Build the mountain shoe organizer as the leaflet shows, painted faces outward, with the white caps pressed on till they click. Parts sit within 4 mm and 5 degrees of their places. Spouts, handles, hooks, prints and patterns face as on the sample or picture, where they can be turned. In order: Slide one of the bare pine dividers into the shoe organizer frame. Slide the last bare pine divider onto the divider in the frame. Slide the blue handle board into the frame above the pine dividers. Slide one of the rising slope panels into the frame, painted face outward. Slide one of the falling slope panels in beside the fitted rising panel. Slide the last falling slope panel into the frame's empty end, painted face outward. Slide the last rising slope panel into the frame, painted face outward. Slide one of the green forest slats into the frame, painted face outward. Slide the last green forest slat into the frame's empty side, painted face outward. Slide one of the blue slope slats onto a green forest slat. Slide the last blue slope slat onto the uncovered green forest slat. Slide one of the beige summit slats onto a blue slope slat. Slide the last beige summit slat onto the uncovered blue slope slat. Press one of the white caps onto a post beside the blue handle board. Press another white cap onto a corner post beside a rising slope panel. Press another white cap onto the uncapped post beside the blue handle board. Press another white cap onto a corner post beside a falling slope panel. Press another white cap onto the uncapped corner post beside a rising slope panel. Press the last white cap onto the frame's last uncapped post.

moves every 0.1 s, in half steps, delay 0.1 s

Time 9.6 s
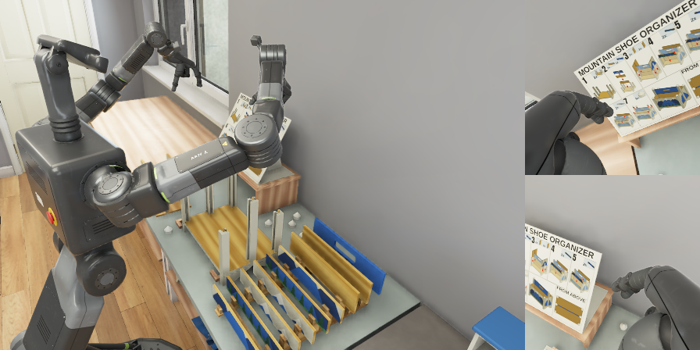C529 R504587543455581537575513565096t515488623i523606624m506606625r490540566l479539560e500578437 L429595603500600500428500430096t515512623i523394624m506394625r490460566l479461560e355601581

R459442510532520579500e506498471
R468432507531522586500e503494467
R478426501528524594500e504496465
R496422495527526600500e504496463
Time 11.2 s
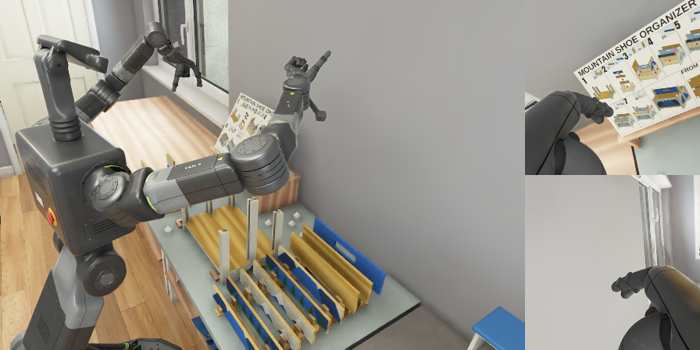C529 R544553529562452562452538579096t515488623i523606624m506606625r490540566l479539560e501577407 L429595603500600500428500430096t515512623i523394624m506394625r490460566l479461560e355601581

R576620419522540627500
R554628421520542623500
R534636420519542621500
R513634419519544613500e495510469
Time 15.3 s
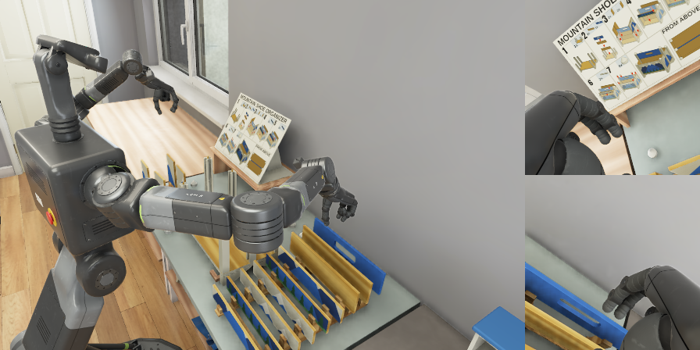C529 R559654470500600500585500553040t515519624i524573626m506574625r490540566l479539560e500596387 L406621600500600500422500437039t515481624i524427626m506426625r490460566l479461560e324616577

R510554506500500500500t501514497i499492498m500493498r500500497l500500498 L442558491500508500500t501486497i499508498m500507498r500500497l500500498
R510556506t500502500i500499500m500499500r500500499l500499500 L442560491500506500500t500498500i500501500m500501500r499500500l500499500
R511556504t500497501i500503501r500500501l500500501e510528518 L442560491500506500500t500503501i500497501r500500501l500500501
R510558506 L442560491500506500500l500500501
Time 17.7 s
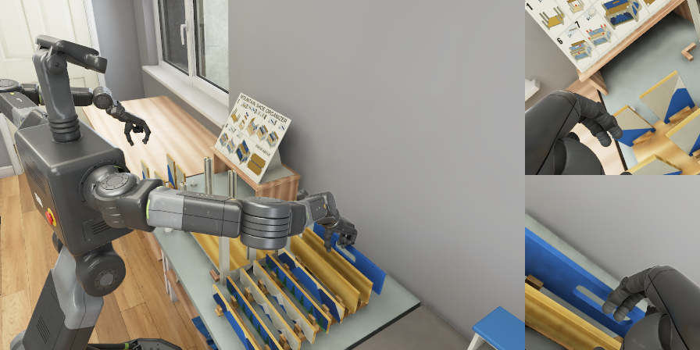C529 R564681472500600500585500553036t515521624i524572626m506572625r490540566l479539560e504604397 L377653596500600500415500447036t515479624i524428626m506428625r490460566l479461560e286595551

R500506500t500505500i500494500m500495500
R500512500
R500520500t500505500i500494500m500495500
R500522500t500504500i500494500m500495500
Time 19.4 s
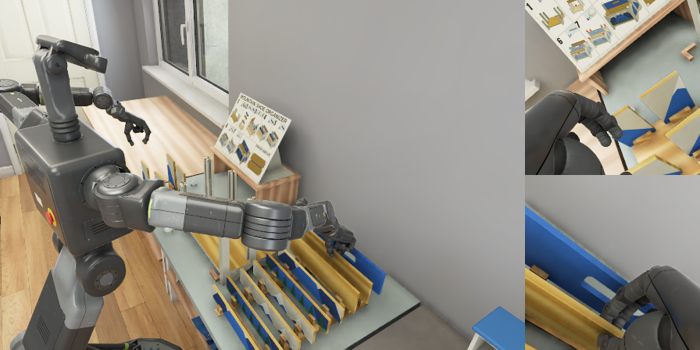C529 R564688473500600500585500553004t515536624i523555625m506555625r490540563l479539557e505607399 L377653596500600500415500447036t515479624i524428626m506428625r490460566l479461560e286595551

Rt502517494i499490497m499493497r500500497l500500498
Rt502515495i499491497m499494497l500500498
Rr500501498l502497501
hold
hold
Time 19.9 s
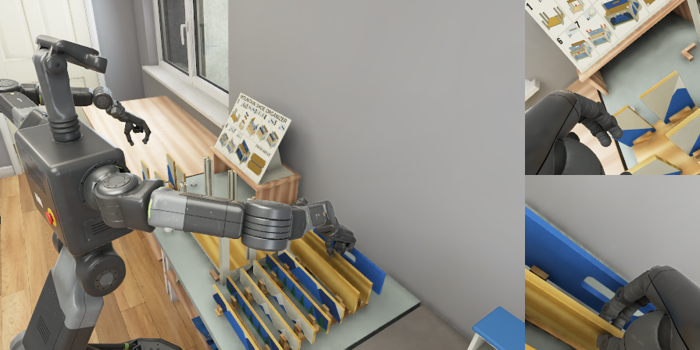C529 R564688473500600500585500553004t515536624i524555626m506555625r490541559l480538555e505607399 L377653596500600500415500447036t515479624i524428626m506428625r490460566l479461560e286595551

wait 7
R498486499
R498470499
R496440502
R487416506
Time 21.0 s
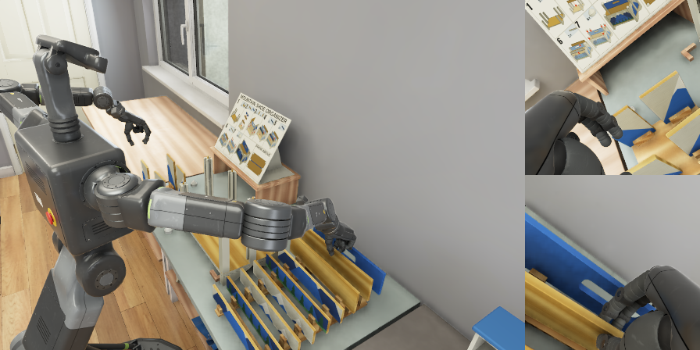C529 R564685473500600500585500553004t515536624i524555626m506555625r490541559l480537556e505606398 L377653596500600500415500447036t515479624i524428626m506428625r490460566l479461560e286595551

R468400518e492464482
R448400532e492460486
R434404540
R431406543
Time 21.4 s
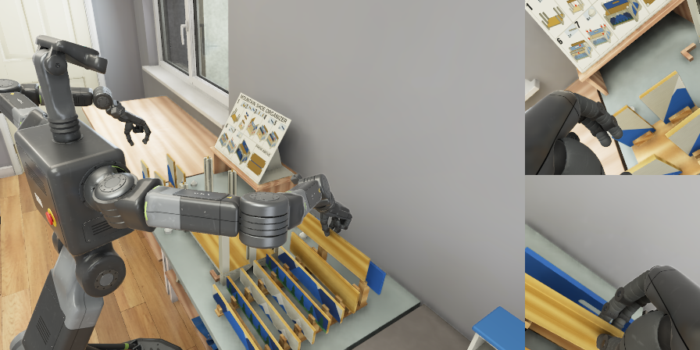C529 R557667477500600500585500553004t515536624i524554626m506555625r490541559l480537556e503600395 L377653596500600500415500447036t515479624i524428626m506428625r490460566l479461560e286595551

R427410545
R424420546
R417432550e501464526
R409442555e502462536
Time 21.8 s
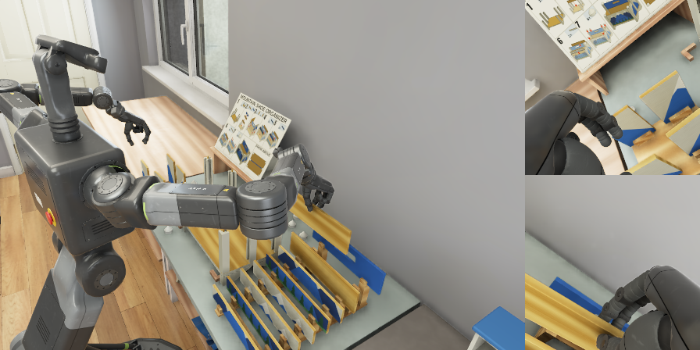C529 R543650485500600500585500553004t515536624i524554626m506555625r490541559l480537556e503594395 L377653596500600500415500447036t515479624i524428626m506428625r490460566l479461560e286595551

R404452559e503462546
R401456560e503464550
R401458560e502464559
R403458558e499460564
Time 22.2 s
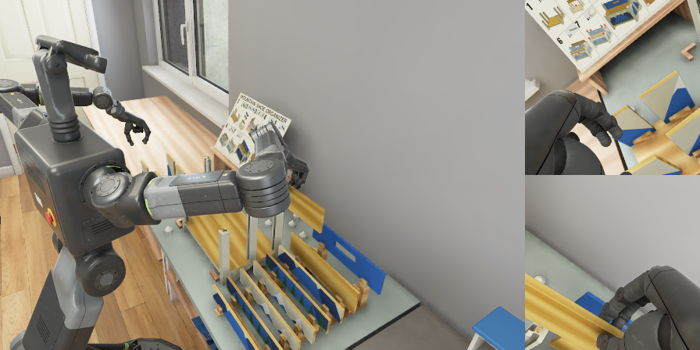C529 R524641497500600500585500553004t515536624i524554626m506555625r490541559l480537556e503587403 L377653596500600500415500447036t515479624i524428626m506428625r490460566l479461560e286595551

R403458561e495456571 Le498504499
R404458559e488454574
R404458559e485456577
R403456558e480456581
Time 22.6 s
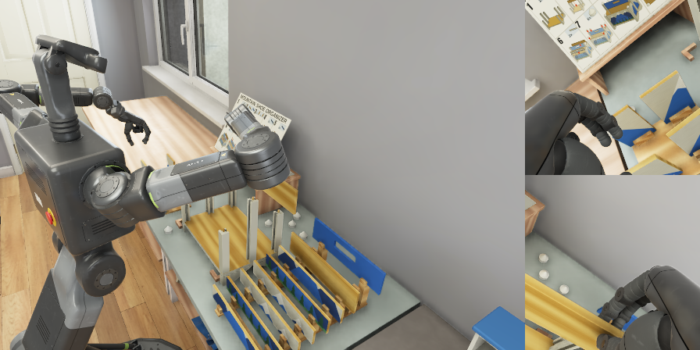C529 R505633509500600500585500553004t515536624i524554626m506555625r490541559l480537556e502579416 L377653596500600500415500447036t515479624i524428626m506428625r490460566l479461560e285595551

R401460557e476458583
R404466557e471462585
R409484555500498500500e469470584
R419502550e469482579
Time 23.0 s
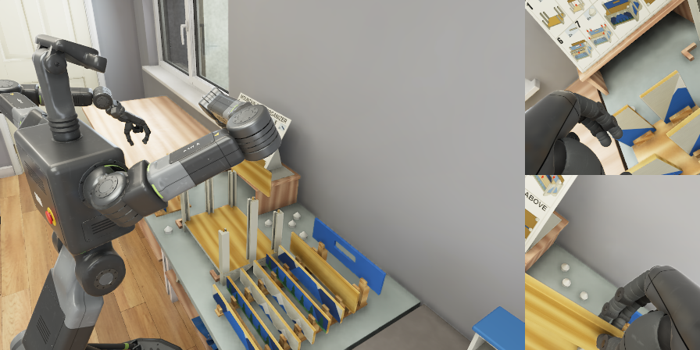C529 R486626520500600500585500553004t515536624i524554626m506555625r490541559l480537556e498571432 L377653596500600500415500447036t515479624i524428626m506428625r490460566l479461560e285595551

R440516534e479494559
R465518519e486502538
R488510505
R498504499
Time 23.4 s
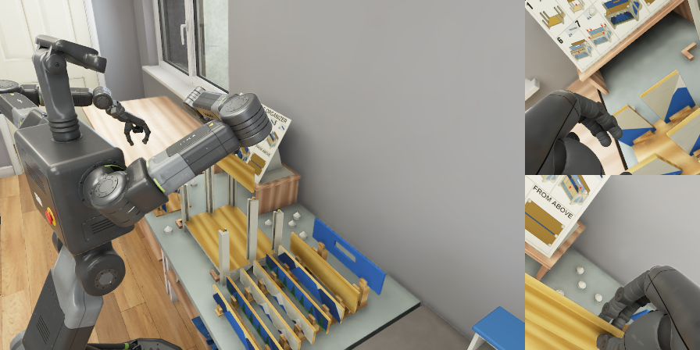C529 R475629527501600500584500554004t515536624i524554626m506555625r490541559l480537556e493569444 L377653596500600500415500447036t515479624i524428626m506428625r490460566l479461560e286595551

hold
hold
hold
R501504498503504499500
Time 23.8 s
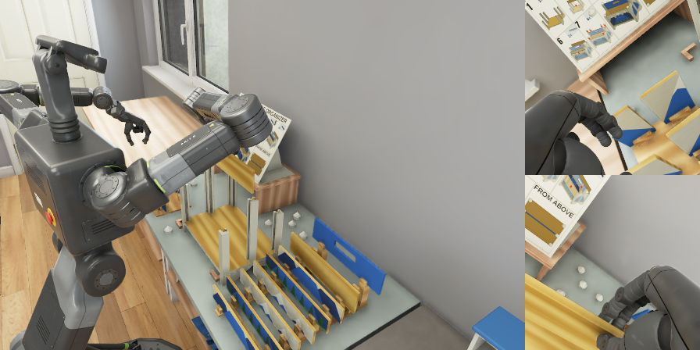C529 R475630527500600500584500554004t515536624i524554626m506555625r490541559l480537556e493569445 L377653596500600500415500447036t515479624i524428626m506428625r490460566l479461560e286596551

R502510497504506500500
R502516497
R504516498503502499500
R503516499
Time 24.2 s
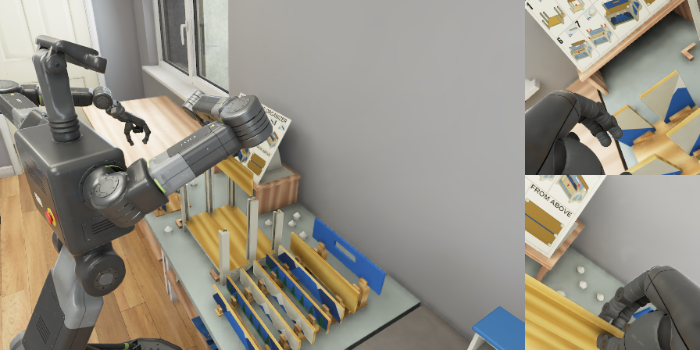C529 R475632527500600502586499551004t515536624i524554626m506555625r490541559l480537556e493570445 L377653596500600500415500447036t515479624i524428626m506428625r490460566l479461560e285596551

R501518498
R499524497
R499528497
R501520498
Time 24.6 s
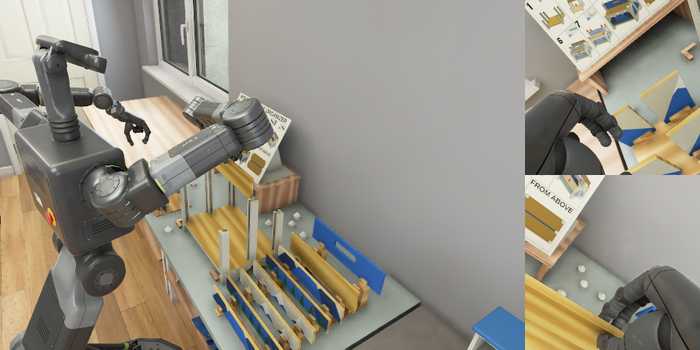C529 R476636527501600502586498551004t515536624i524554626m506555625r490541559l480537556e494572446 L377653596500600500415500447036t515479624i524428626m506428625r490460566l479461560e285596551

R501508498
hold
hold
hold
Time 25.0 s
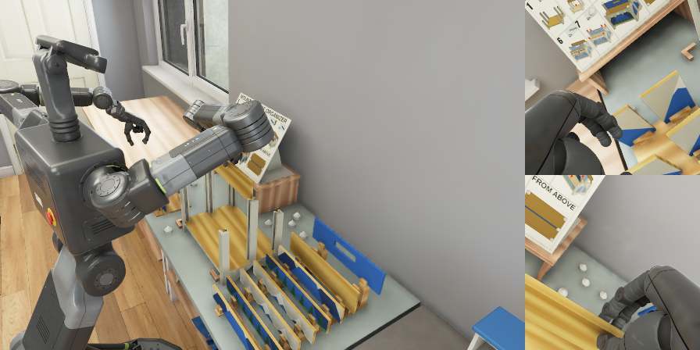C529 R476639527501600502586498551004t515536624i524554626m506555625r490541559l480537556e494573447 L377653596500600500415500447036t515479624i524428626m506428625r490460566l479461560e285596551

hold
R502496497
R503496495
hold
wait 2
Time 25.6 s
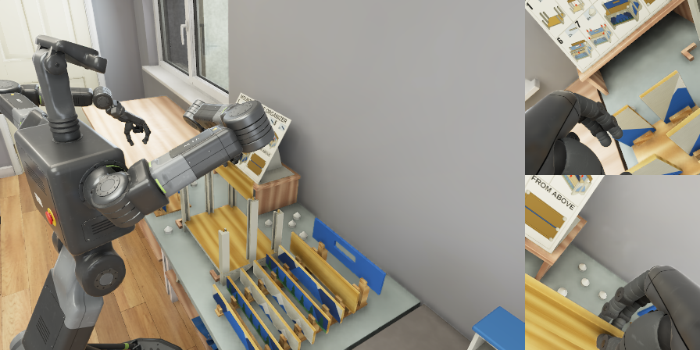C529 R476638527501600502586498551004t515536624i524554626m506555625r490541559l480537556e495573446 L377653596500600500415500447036t515479624i524428626m506428625r490460566l479461560e285596551

R501512498
R501528498e500508512
R501552498e501518517
R501564498
R499576497
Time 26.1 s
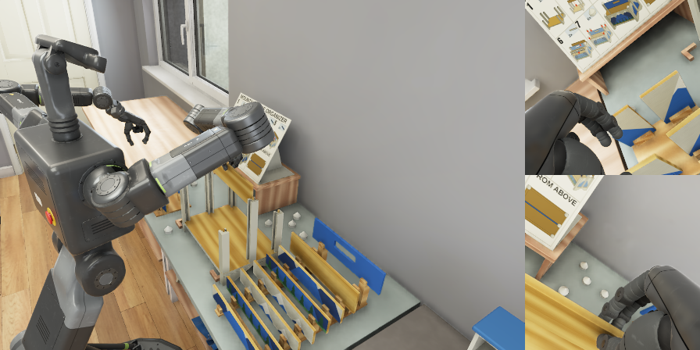C529 R476643527501600502586498551004t515536624i524554626m506555625r490541559l480537556e495574448 L377653596500600500415500447036t515479624i524428626m506428625r490460566l479461560e285595551

R499576497500500500500
R502578497
R501578498e505542524
R501578498e502542524
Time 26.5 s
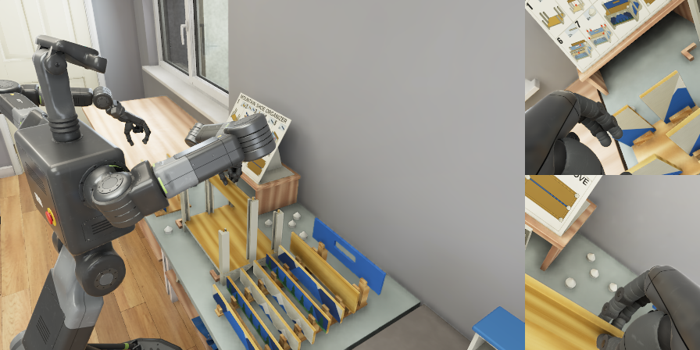C529 R476658527501600502586498551004t515536624i524554626m506555625r490541559l480537556e497583452 L377653596500600500415500447036t515479624i524428626m506428625r490460566l479461560e285595551

R499578497e499542525
R499578497e501548522
R501576498e498548522
R501576498e496550523
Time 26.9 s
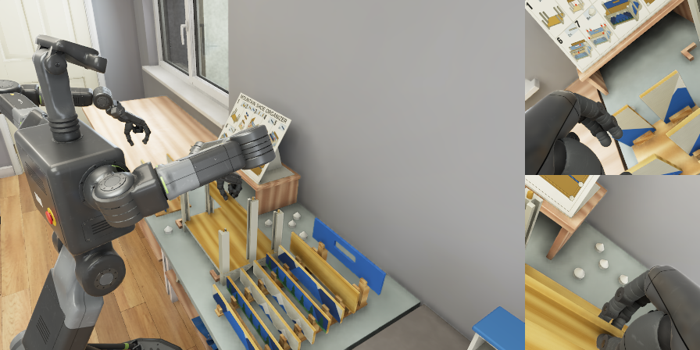C529 R476674527501600502586498551004t515536624i524554626m506555625r490541559l480537556e497591456 L377653596500600500415500447036t515479624i524428626m506428625r490460566l479461560e286595551

R502576497e499552518
R500572496e497550517 Le500498500
R501560498e496540514
R500550496e494534515
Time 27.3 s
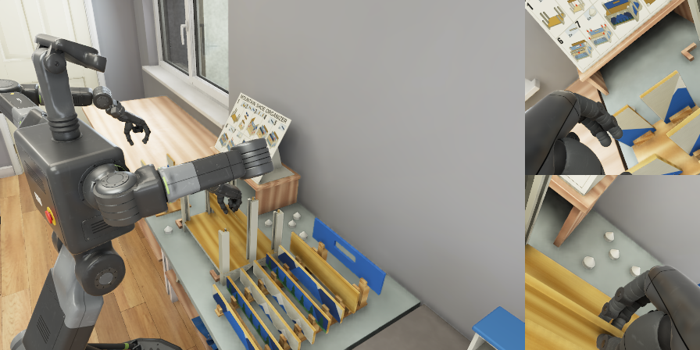C529 R476689527501600502586498551004t515536624i524554626m506555625r490541559l480537556e497601460 L377653596500600500415500447036t515479624i524428626m506428625r490460566l479461560e286594551

R501526498
R499510497
hold
hold
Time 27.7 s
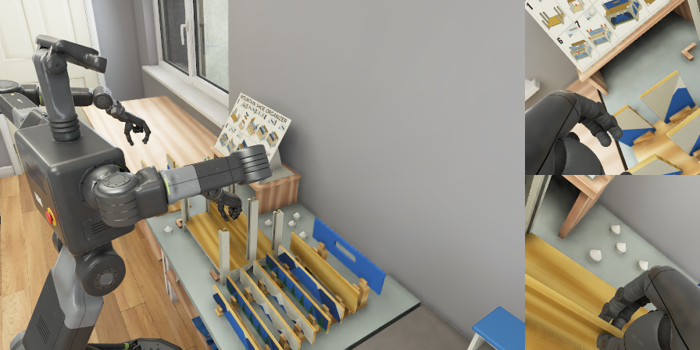C529 R476696527501600502586498551004t515536624i524554626m506555625r490541559l480537556e496606461 L377653596500600500415500447036t515479624i524428626m506428625r490460566l479461560e285596551

hold
R501498498t501508498i499496499m500497499l499500500 L506492494501504498500
R501500498t499500500i500499500m500499500l500500501 L512486491504508493500
Rt500499500i500501500m500501500l501500500 L524474487507514488500
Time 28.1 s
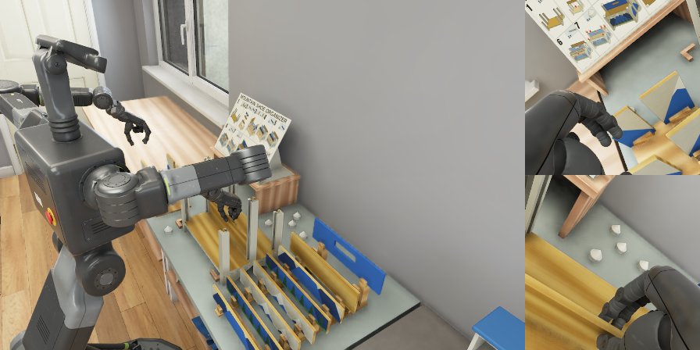C529 R476696527501600502586498551005t515535624i524555626m506556625r490541559l480537556e496606461 L377653596501600500415501448036t515479624i524428626m506428625r490460566l479461560e285596551

Rt500499500i500502500m500502500l501500500 L534464483510520483500
Rt500499500i500503500m500503500 L544454480512526477500
R501498498t500498500i500503500m500503500 L548450477512528472500
R501486498t500492500i500510500m500508500r500500502l500501501 L550450479510530471500
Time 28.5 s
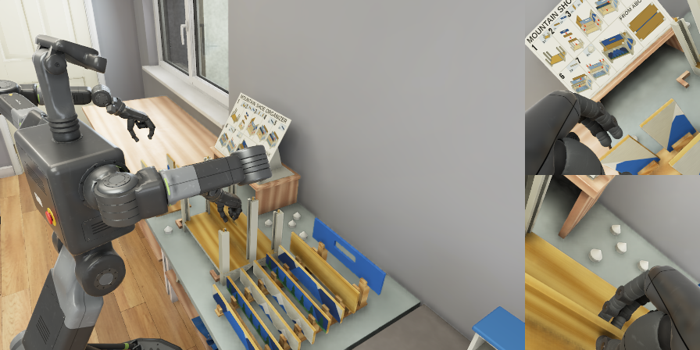C529 R476697527501600502586498551009t515533625i524557626m506558625r490541559l480537556e496606461 L384646593514599506409515461036t515479624i524428626m506428625r490460566l479461560e285595550

R501468498t500487500i500515499m500513500r500498503 L550450479510530471500
R502442497t500490499m500512500r500498503 L550450479507530472500
R507420492t500495500i499507500r500499503l500501501e505442480 L550452479506528471500
R526404480 L547452479505528473500
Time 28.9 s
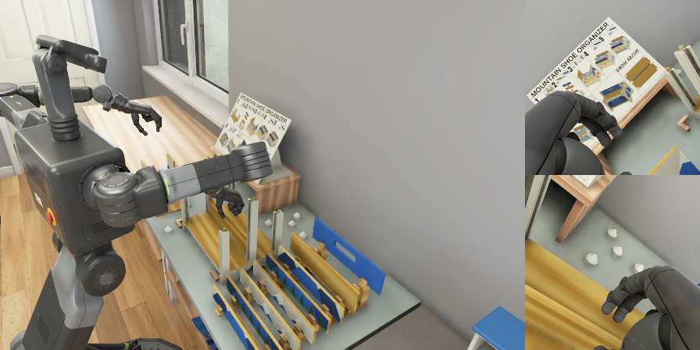C529 R476689527501600502586498551034t515522624i524571625m506571625r490539562l479537557e497603460 L395636589534594507408534481036t515479624i524428626m506428625r490460566l479461560e285598551

R544404466r500500502 L541458482504524474500
R558404453r500500502l500501501 L531466486502520480500
R563410449e520440407 L522478490501512487500
R565412446r500501501 L511490493
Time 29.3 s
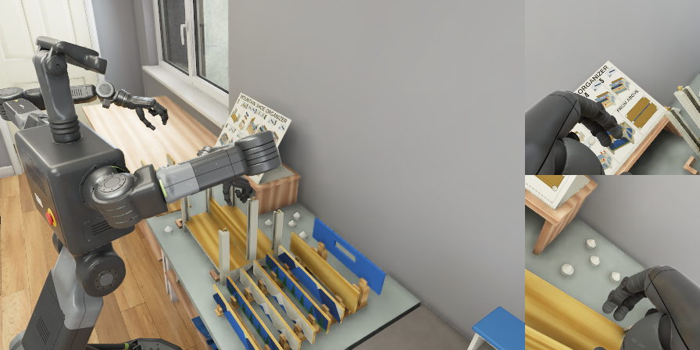C529 R484671521501600502586498551036t514521625i523573626m506572625r491539565l479538558e500591448 L402629587549587503413549495036t515479624i524428626m506428625r490460566l479461560e288603555

R564412447497498501500r500501501l500500501
R564414447
R566414448l500500501 L499498497
R570424444e498480406
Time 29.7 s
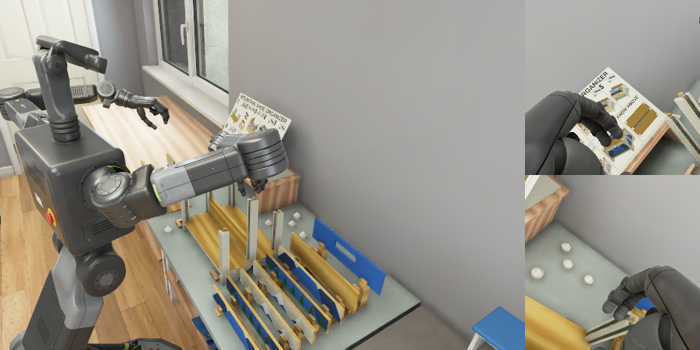C529 R497654511501600501585499552036t514522625i523572626m506572625r491540566l479539559e503582429 L403628586550587502414550496036t515479624i524428626m506428625r490460566l479461560e288603555

R575442440e496490405
R583484435e499512411
R582526432e502534422
R581554434e505556429
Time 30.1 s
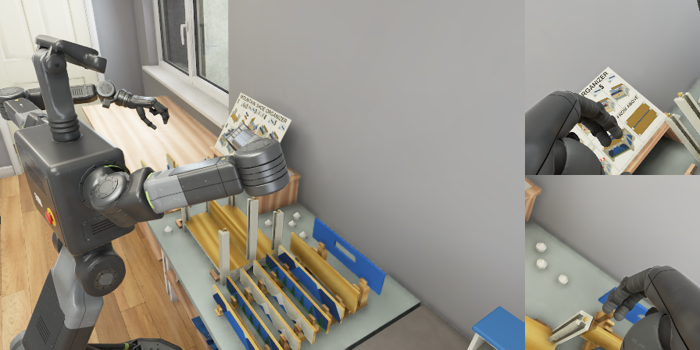C529 R511647499500600501585499552036t514522625i523573626m506572625r491540566l479539560e502580410 L403628586550587502414550496036t515479624i524428626m506428625r490460566l479461560e288603555

R580564436e504566435
R579568438
R578568439500498500500
R576568438e494554452
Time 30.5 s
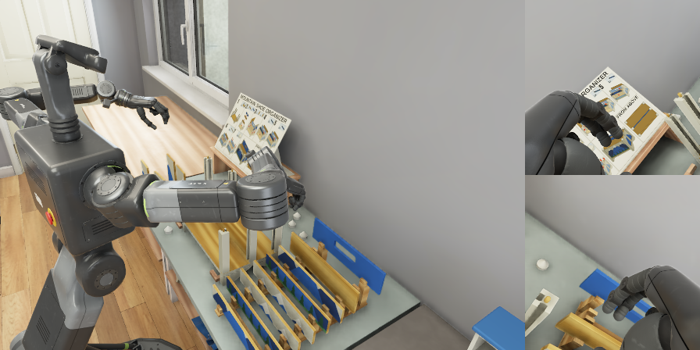C529 R527659487500600501585499552036t514522625i523573626m506572625r491540566l479539560e503591397 L403628586550587502413550496036t515479624i524428626m506428625r490460566l479461560e288603555

R576568438 L500498500
R576566438498500499500
R577566441
R569562446
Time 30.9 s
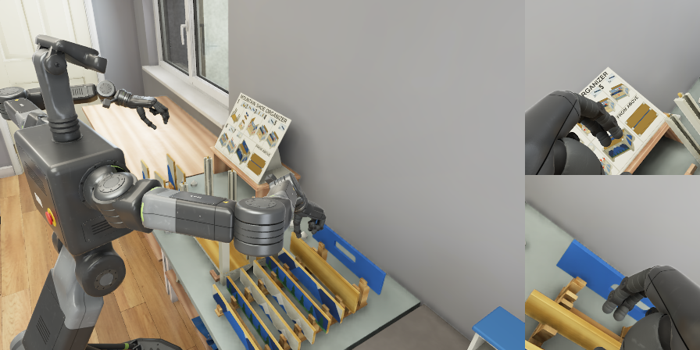C529 R541672475500600500585500553036t514522625i523573626m506572625r491540566l479539560e501600389 L403628586550587502413550496036t515479624i524428626m506428625r490460566l479461560e288603555

R562556451
R546540462
R530524476
R513510489
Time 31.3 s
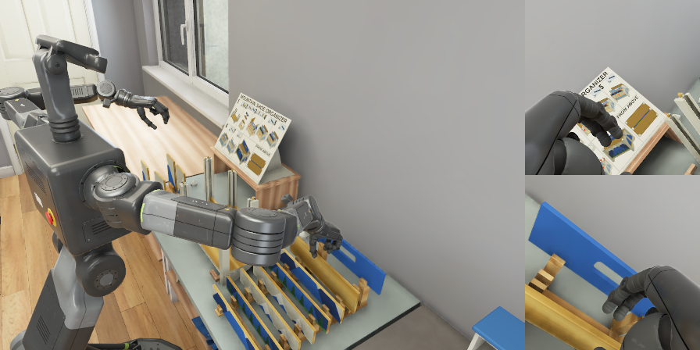C529 R553682466500600500585500553036t514522625i523573626m506572625r491540566l479539560e501604387 L404628586550587502413550496036t515479624i524428626m506428625r490460566l479461560e288603555

hold
hold
R500498500
hold
R500504500t501506500i500494500m500495500
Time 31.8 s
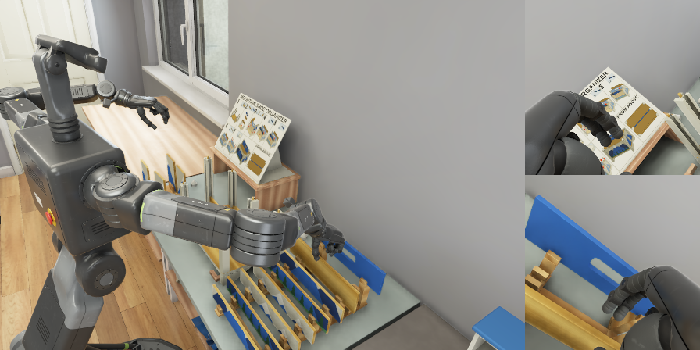C529 R554683466500600500585500553036t514522625i523572626m506572625r491540566l479539560e501605387 L403628586550587502413550496036t515479624i524428626m506428625r490460566l479461560e288603555

R497512501
R496522502t500506500i500493500
R496528502t500505500i500493500m500495500
R497532501t500505500i500494500
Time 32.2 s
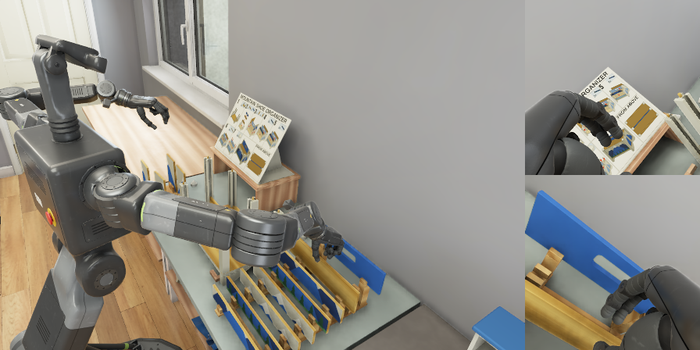C529 R553686466500600500585500553024t515528625i523566626m506568625r491540566l479539560e501605387 L403628586550587502413550496036t515479624i524428626m506428625r490460566l479461560e288603555

R500532500t500505499i500493499m500495500
R501526498t500505499i500494499m500495500
R500518500t500504500m500495500
R500510500i500498500m500495500
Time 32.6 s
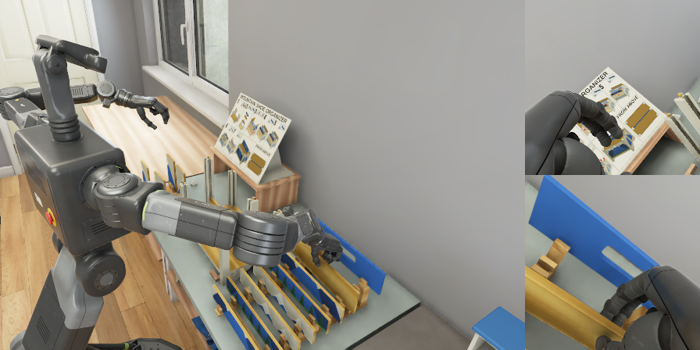C529 R553692466500600500585500553011t515534624i524557625m506561625r491540566l479539560e502607389 L404628586550587502413550496036t515479624i524428626m506428625r490460566l479461560e288603555

R500504500t500503500m500496500
Rt500506498i499497499m500497499
Rt502521491i498489496m499491495r499500497l500501498
Rt504532483i497483492m499486491l501500497
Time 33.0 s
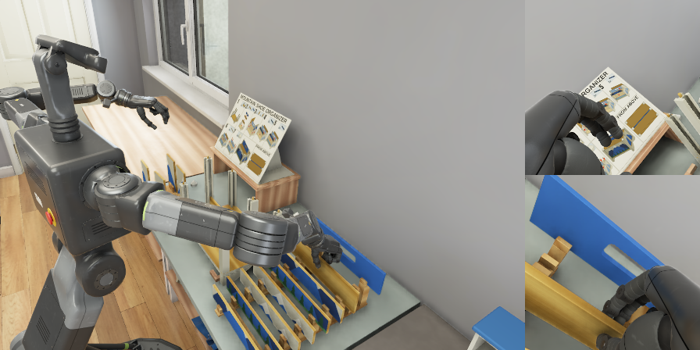C529 R553693466500600500585500553006t515536624i523557625m506557625r491540566l479539559e502608390 L403628586550587502413550496036t515479624i524428626m506428625r490460566l479461560e288603555

Rt504529486i497484493m499487493r500500497l501500497
Ri496483493m499486493r500500497l501501497
Rl501500498
Rt504526488i497484493m500487494r500500497l500500498
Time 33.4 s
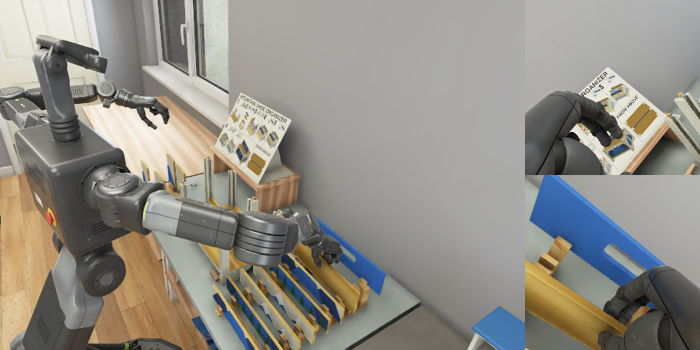C529 R553693466500600500585500553003t515538623i522556625m505556624r490540562l479540556e502608390 L404628586550587502413550496036t515479624i524428626m506428625r490460566l479461560e288603555

Rt504524489i499485493m500489494r500500497l500500498
Rt503522491i499486495m500490495l500500498
Rt503520492i499488495m500491496r500501497l500501498
Rt502519493m500492496l500501498
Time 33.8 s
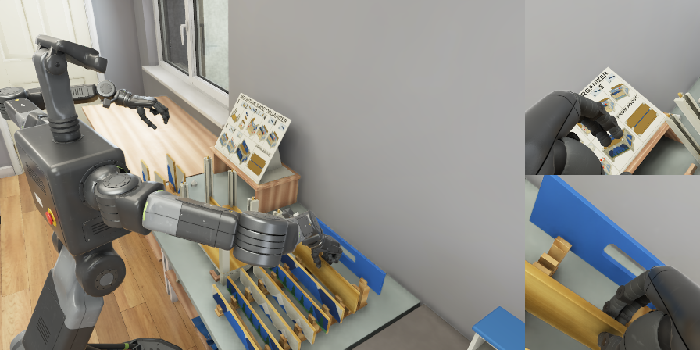C529 R553693466500600500585500553004t515538623i523556625m505556624r490540559l479540553e502608390 L404628586550587502413550496036t515479624i524428626m506428625r490460566l479461560e288603555

R497498501t502517494i498490496m500493497
Rt501516494i498491496m499494497r500501499l500501499
Rt501515495
R499500502t501514495i498492497m500495498r499501499
Rt502516494i498491496m500494497r499502499
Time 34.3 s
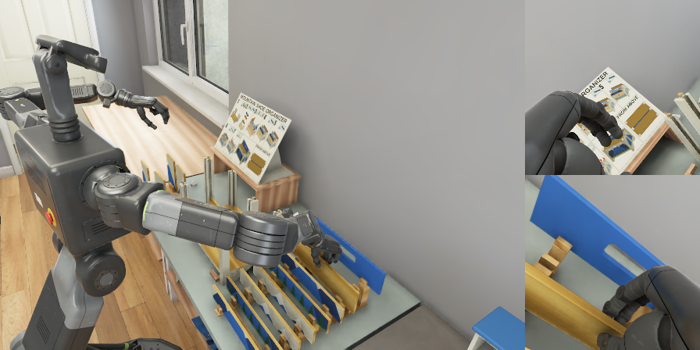C529 R553693466500600500585500553004t515537624i524556625m506556625r490541557l478541551e502608390 L404628586550587502413550496036t515479624i524428626m506428625r490460566l479461560e288603555

Rt502517494
Rt502517493i498490496l502497503
hold
hold
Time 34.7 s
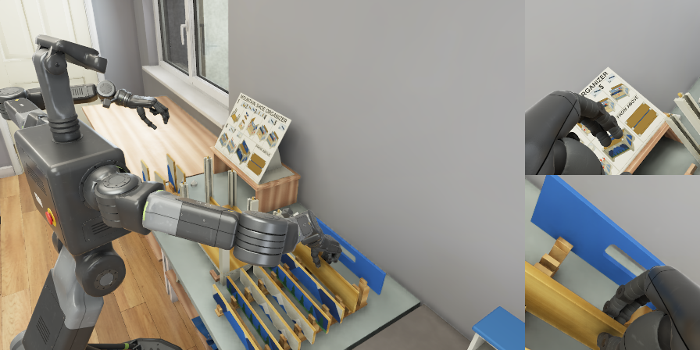C529 R553693466500600500585500553004t515537624i523556625m506556625r490543556l479540552e502608390 L403628586550587502413550496036t515479624i524428626m506428625r490460566l479461560e288603555

Rm499493497
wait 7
R501486498
R500470500
R499442502
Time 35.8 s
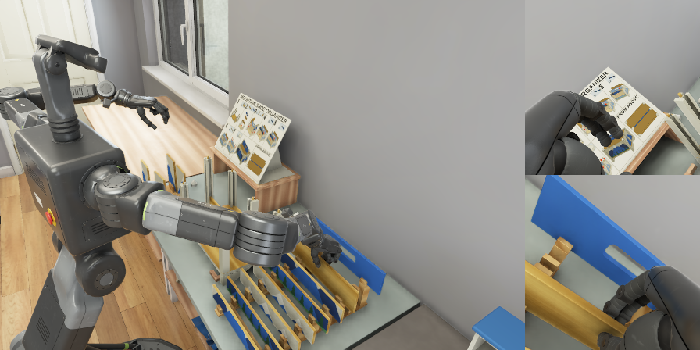C529 R553693466500600500585500553004t515537623i523556625m506556625r490543556l479538554e502608390 L403628586550587502413550496036t515479624i524428626m506428625r490460566l479461560e288603555

R495418504
R491396507
R485386510
R482380515
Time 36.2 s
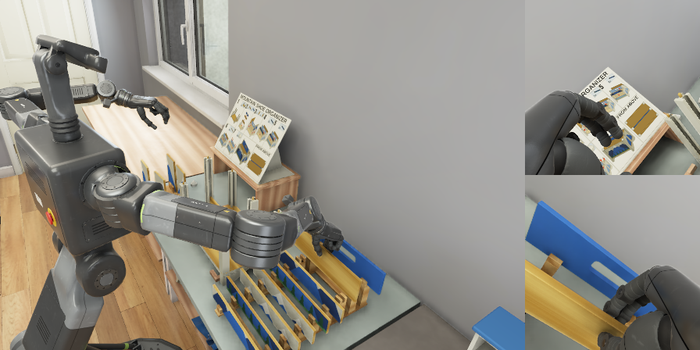C529 R552679467500600500585500553004t515537623i523556625m506557625r490543556l479538554e500605386 L404628586550587502413550496036t515479624i524428626m506428625r490460566l479461560e288603555

R478384517
R470390524e497470501
R457400533e501468510
R438420549e506464522
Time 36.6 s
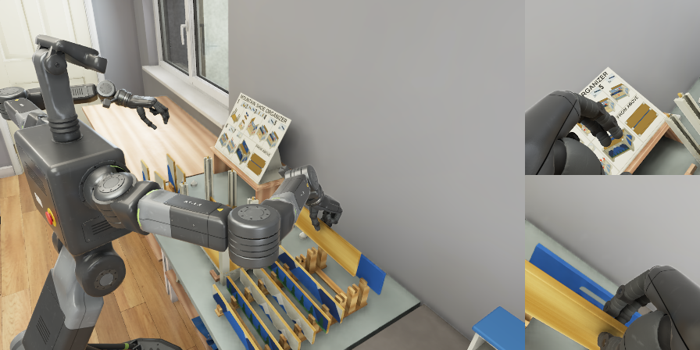C529 R548657470500600500585499553004t515537623i523556625m506557625r490543556l479538554e499600383 L404628586550587502413550496036t515479624i524428626m506428625r490460566l479461560e288603555

R424442562
R415458568500498500500
R411464571
R410466570
